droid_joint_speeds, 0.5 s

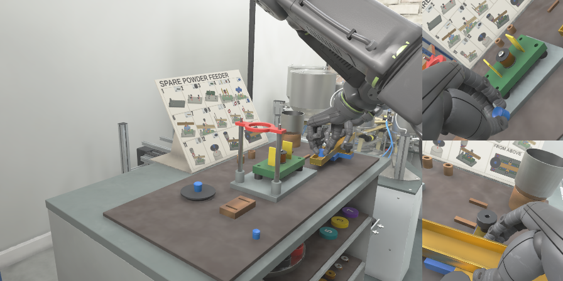R joints 63 93 -84 108 107 -28 10, 454 -389 57, 1 45 -89, 100 -2 0, 32, tips 12 17 104, 20 60 106, 5 65 106, -8 36 47, -18 35 43. L joints 124 2 -112 131 66 -74 128, 354 -61 140, 6 0 -100, -99 14 -6, 5, tips 13 -30 104, 21 -49 105, 6 -48 105, -9 -36 47, -18 -35 43. Torso joints 717. Base. Camera 29 688 397, 64 -71 -29, -75 -67 0

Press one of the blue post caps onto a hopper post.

[0.00, 0.00, 0.00, 0.00, 0.00, 0.00, 0.00, 0.79, 0.002, 0.019, -0.014, -0.001, -0.010, -0.006, -0.001, -0.010, -0.006, 0.000, 0.000, 0.000, 0.000, 0.000, 0.000, 0.00, 0.00, 0.00, 0.00, 0.00, 0.00, 0.00, 1.00, 0.000, 0.000, 0.000, 0.000, 0.000, 0.000, 0.000, 0.000, 0.000, 0.000, 0.000, 0.000, 0.000, 0.000, 0.000, 0.000, 0.000, 0.000, 0.000]
